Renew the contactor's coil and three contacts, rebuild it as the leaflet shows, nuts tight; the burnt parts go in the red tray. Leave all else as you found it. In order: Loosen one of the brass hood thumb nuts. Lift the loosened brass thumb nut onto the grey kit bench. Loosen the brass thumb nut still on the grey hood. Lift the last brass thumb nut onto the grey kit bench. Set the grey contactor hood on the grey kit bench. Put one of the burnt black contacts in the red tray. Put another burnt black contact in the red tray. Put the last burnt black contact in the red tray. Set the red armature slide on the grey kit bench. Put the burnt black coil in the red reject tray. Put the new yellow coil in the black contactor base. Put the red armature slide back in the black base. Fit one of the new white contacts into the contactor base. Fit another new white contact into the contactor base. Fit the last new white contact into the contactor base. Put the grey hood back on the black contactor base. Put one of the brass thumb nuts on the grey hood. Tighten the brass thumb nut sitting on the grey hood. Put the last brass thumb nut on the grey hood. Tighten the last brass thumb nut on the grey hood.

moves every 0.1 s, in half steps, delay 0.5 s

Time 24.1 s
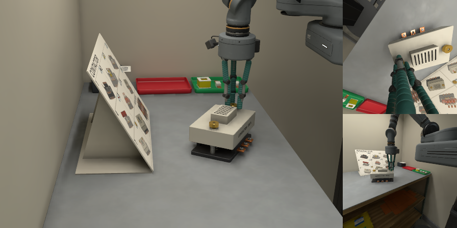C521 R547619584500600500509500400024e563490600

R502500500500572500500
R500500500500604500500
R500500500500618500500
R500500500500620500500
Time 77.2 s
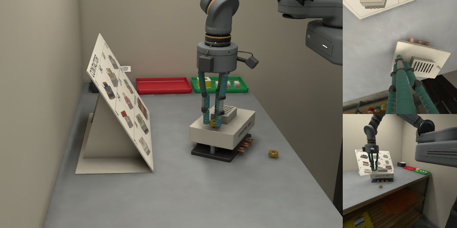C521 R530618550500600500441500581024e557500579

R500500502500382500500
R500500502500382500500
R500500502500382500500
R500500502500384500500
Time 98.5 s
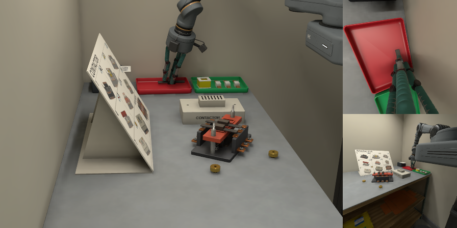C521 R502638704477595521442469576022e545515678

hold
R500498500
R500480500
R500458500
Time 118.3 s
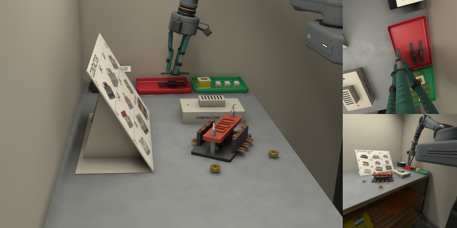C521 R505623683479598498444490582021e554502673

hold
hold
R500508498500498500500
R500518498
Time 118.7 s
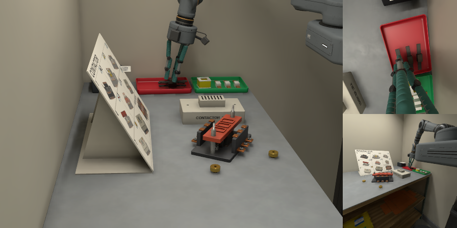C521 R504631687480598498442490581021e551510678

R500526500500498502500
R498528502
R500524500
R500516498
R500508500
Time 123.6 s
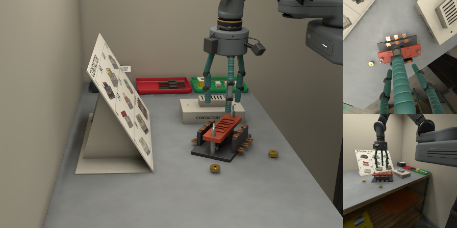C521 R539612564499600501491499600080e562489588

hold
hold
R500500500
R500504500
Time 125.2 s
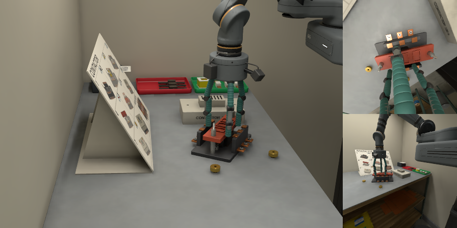C521 R539627561500600500492500600080e557500581

hold
hold
hold
hold
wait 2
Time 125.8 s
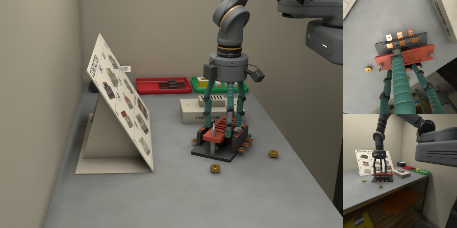C521 R539627561500600499492500600080e557500581

hold
R500500500500500500490
hold
hold
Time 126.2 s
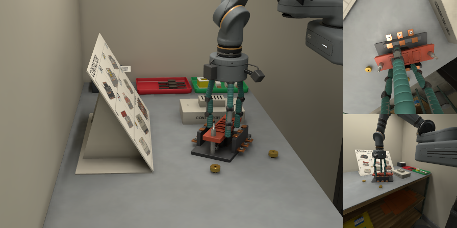C521 R539627561500600499492500600071e557500581

hold
hold
R500484500
R500464500
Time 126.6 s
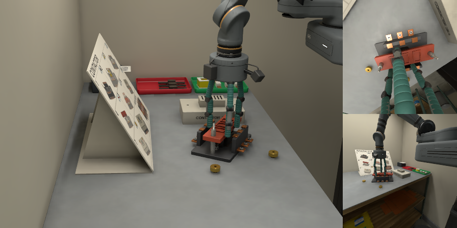C521 R539627561500600499492500600071e557500581

R500438500
R502422494
R511430466500508500500
R523452432502516498500
R530474405502520500500
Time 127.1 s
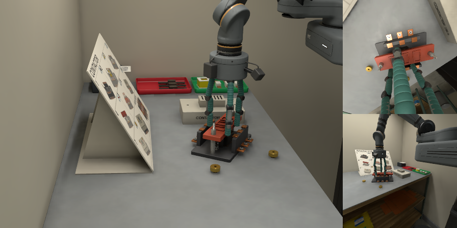C521 R539625561500600499492501600071e557499581

R532490395500520500500
R532498397500520500500
R532498399498522500500
R532502395498522500500
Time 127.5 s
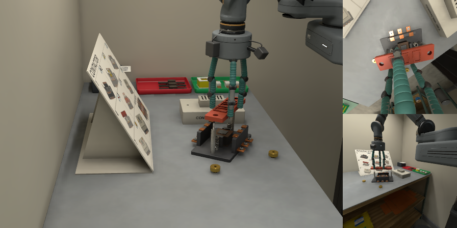C521 R541611557500600499496501600071e563490585

R532512399498520500500
R524538422498516502500
R515564450498510502500
R506584478498506500500
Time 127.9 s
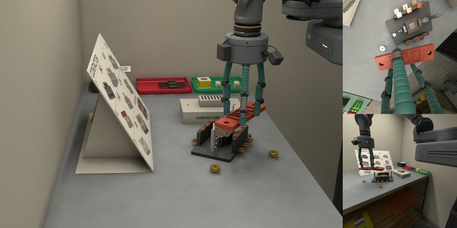C521 R547609535501600500512500599071e568493572

R500594494
R498588502
R500572504
R500550502
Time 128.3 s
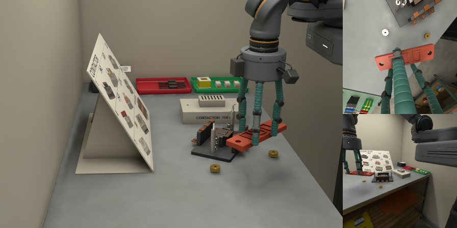C521 R553615515500600500526500597071e572500557

R498532502
R498514502
R500504502
hold
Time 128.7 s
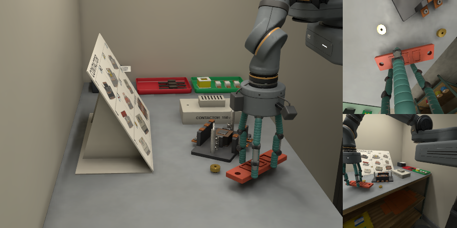C521 R553634513501600499528500596071e570513549

hold
R500506500500500500510
R500506500500500500509
hold
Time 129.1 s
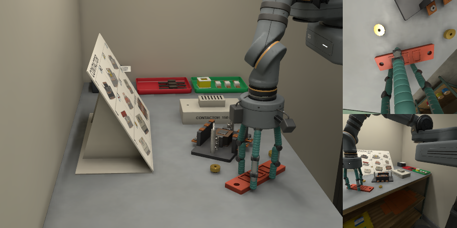C521 R553639514500600499528501596071e569519547

hold
R502488502
R502470502
R500468500
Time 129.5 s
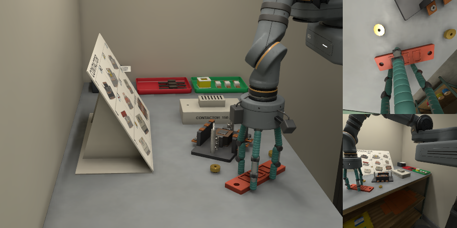C521 R553640514500600500528500596075e570519546

R498482500
hold
hold
hold
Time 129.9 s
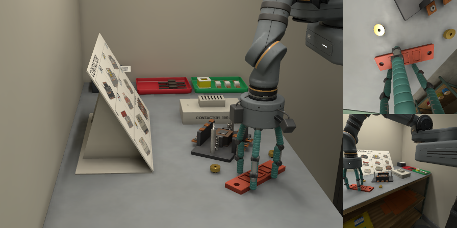C521 R553638514500600499528501596080e570519547

R502482500500498498480
R502460500500496498500
R500438504502488494500
R500422508506476488500
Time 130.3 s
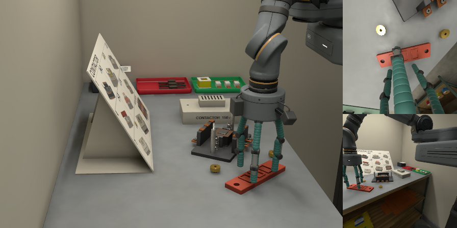C521 R553635514500600499528501596080e570516548

R496412516508470484500
R495414528508468484500
R489434552510466484500
R481458576510466484500
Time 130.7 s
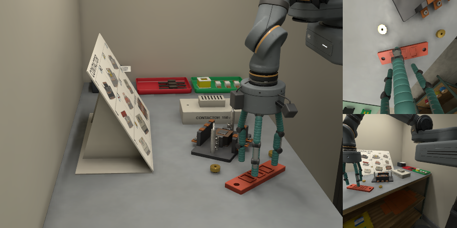C521 R553629514501600499525500597072e570513549

R476480590512468484500
R474494597514468486500
R476500596514466486500
R476500596514466488500
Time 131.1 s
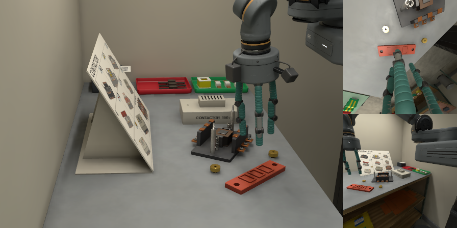C521 R552611518511599505503494600060e569504555

R474502601516468488500
R474502599516468490500
R474508597516468492500
R476516586516468492500
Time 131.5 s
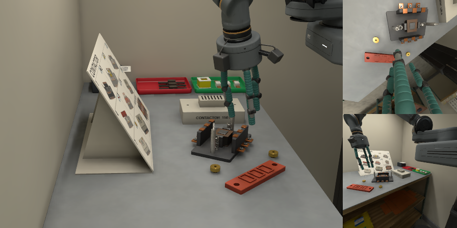C521 R548607538519597517477487597060e563501563

R485540558512478494500
R493562526506490498500
R498560506
R500544498
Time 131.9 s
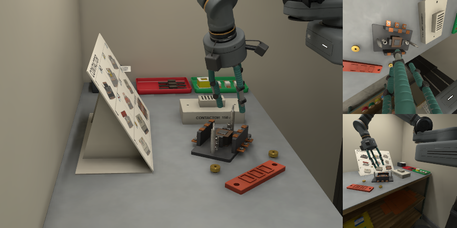C521 R543607559521592532453481586060e558501569

R500524498500500502500
hold
hold
hold
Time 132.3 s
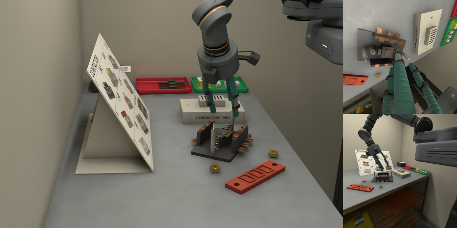C521 R540617570520589540441478578060e553507569

R498514498
R498526496
R498530496
R500530498
R500528500500498500500
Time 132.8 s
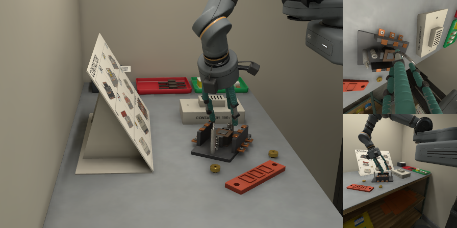C521 R540622570520589541441477578060e552511567

R500526500
R500516500
hold
hold
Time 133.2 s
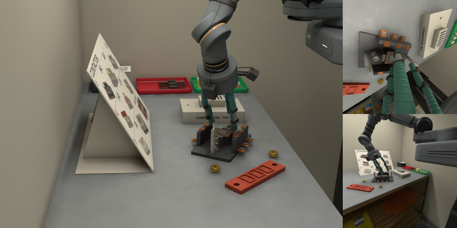C521 R540626569520589541441477578060e551514566

hold
hold
R500500500500500500492
hold
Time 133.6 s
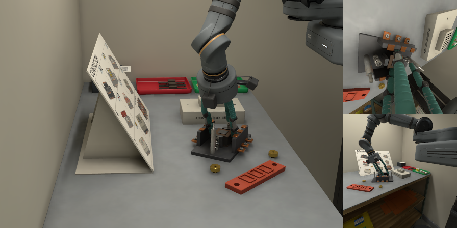C521 R540631569520589541441477577060e550518564

hold
hold
hold
hold
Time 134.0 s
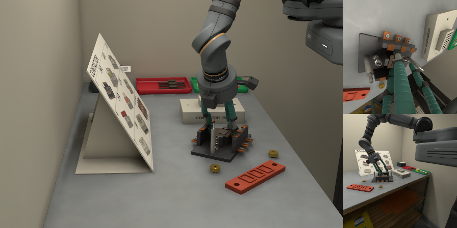C521 R540631569520589541441477577060e550518564

R500492500500500500496
R500476500
R500452500
R500426500
R500408502
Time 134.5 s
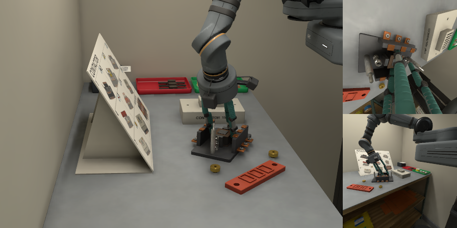C521 R540631569519589541441477577055e550518564

R500400504
R489416526502494498500
R469452563502484498500
R456480591502480500500
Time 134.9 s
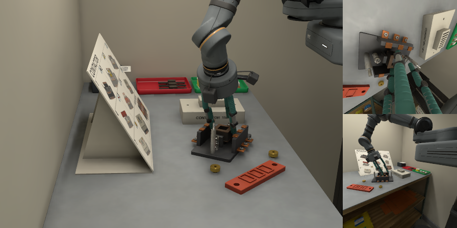C521 R540626569519589541441478577054e551514566

R452492601502478500500
R452494601500476500500
R452496599500474500500
R452498599502474500500
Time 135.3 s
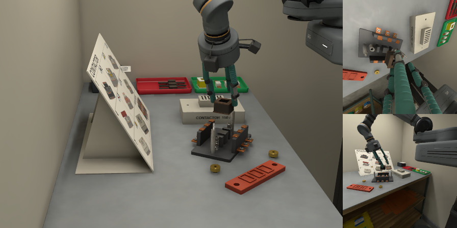C521 R539606571518589541439478576054e556500572

R452500599502476502500
R452500599500476502500
R452500599500476500500
R452502597500476500500
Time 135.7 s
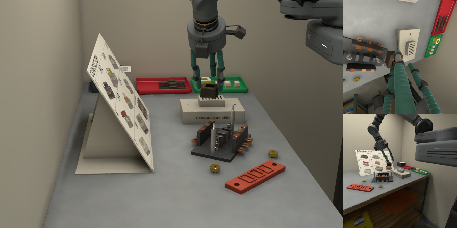C521 R529603592512589544427478565054e553495585

R452506597502476500500
R452506597502476502500
R452506599500476502500
R452508599500476500500
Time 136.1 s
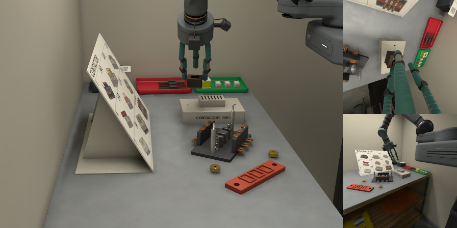C521 R519603614503589545416477550054e550492599

R452510597500476500500
R452512597500476502500
R452514597500476502500
R452516597500476502500
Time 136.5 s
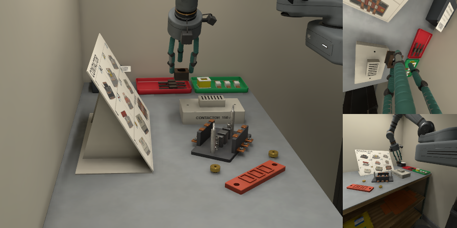C521 R509605635495589545409478534054e547492613

R452520597500476502500
R452524593500476502500
R452530591500476502500
R458538583500478502500
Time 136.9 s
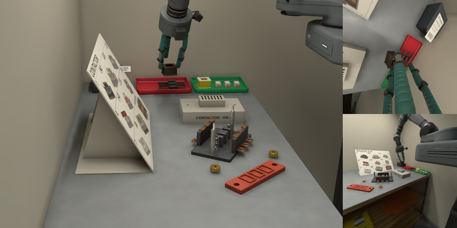C521 R499607657487589543404478517054e544494629

R465544569500480502500
R475546544502484502500
R486544518
R494532500
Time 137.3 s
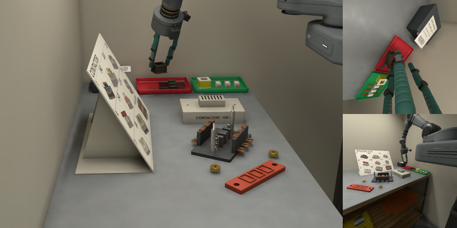C521 R490612678479589540402478499054e541499645

R498514496500498500500
hold
hold
hold
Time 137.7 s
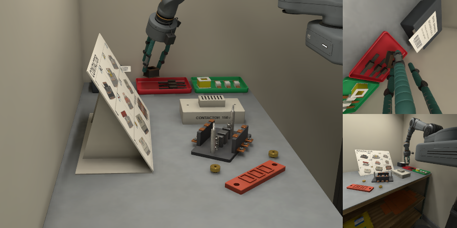C521 R483622693474589536404478485054e537509658

R504508496500502500500
R506518492
R506524496
R502526500
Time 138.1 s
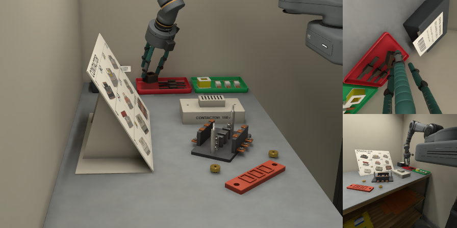C521 R482626694473589536404478483054e536512659

R500522500
R500516500
R502508498
R502504498
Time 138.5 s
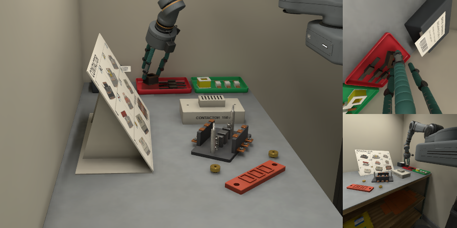C521 R483628693473589536404478484054e535514658

hold
hold
R500504500498500500510
hold
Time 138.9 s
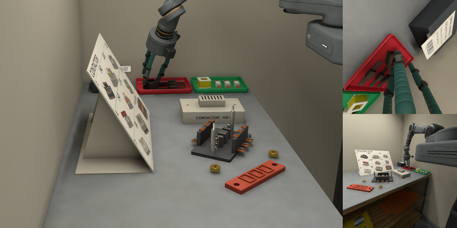C521 R483633693473589537404477484055e534517659

hold
hold
R500490498
R500474498
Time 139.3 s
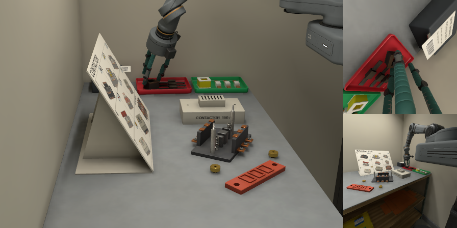C521 R483633693473589537404477484055e534517659

R510460502500512500500
R528452507500534500500
R550458511500560500500
R574472515500580498500
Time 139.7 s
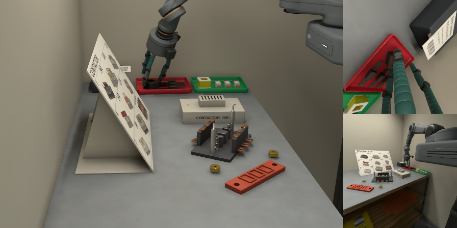C521 R483633693473589536404477484065e534518659

R588486516500592498500
R594492516500596498500
R596498516500598498500
R592500516500596498500
